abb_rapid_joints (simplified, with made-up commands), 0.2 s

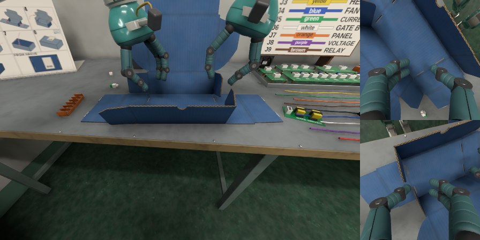R joints 79 52 -61 95 91 -80 -16, 492 -107 905, -3 26 -96, 29 92 24, 37, tips 0 -27 146, 12 26 147, -12 26 147. L joints 67 35 -40 93 68 -98 17, 499 74 889, 3 -21 -98, -76 63 -15, 42, tips 0 30 145, 12 -29 146, -12 -29 146. Torso joints 467. Base. Head 0 42. Camera 191 0 1023, 74 0 -67, 0 -100 0
T_ROB_R: MoveAbsJ [79.1,52.0,-61.3,94.8,90.9,-79.7,-15.9], v10, fine, tool0;
T_ROB_R: g_MoveTo 36.5;
T_ROB_R: Set_thumb [0.0,-27.3,145.6];
T_ROB_R: Set_index [11.5,26.4,147.0];
T_ROB_R: Set_middle [-11.5,26.3,146.9];
T_ROB_L: MoveAbsJ [66.8,35.0,-40.3,92.7,68.0,-98.0,17.4], v10, fine, tool0;
T_ROB_L: g_MoveTo 41.5;
T_ROB_L: Set_thumb [0.0,29.9,145.3];
T_ROB_L: Set_index [11.5,-28.7,146.5];
T_ROB_L: Set_middle [-11.5,-28.8,146.5];
Set_torso [467.1];
Set_base [0.0,0.0,0.0];
Set_head [0.0,42.0];

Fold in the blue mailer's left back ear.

T_ROB_R: MoveAbsJ [84.5,41.5,-68.1,88.6,84.0,-85.1,-21.5], v300, fine, tool0;
T_ROB_R: g_MoveTo 36.6;
T_ROB_R: Set_thumb [0.0,-26.8,146.0];
T_ROB_R: Set_index [11.5,25.9,147.4];
T_ROB_R: Set_middle [-11.5,25.8,147.3];
T_ROB_L: MoveAbsJ [63.6,36.4,-35.9,96.5,67.0,-97.7,32.5], v100, fine, tool0;
T_ROB_L: g_MoveTo 44.9;
T_ROB_L: Set_thumb [0.0,31.2,145.3];
T_ROB_L: Set_index [11.5,-30.7,146.4];
T_ROB_L: Set_middle [-11.5,-30.2,146.4];
Set_base [0.0,0.3,0.0];
Set_head [0.1,42.0];
